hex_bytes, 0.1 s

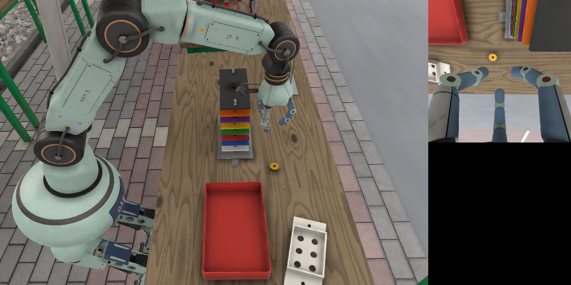R 134 631 659, 1 100 -1, 50 0 86, 42, tips 0 -29 147, 25 15 147, -24 14 146. Base. Camera 823, -4 73 68, 100 5 0

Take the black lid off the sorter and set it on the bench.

8B484871C800800800B57800800800800800800800800800800800800
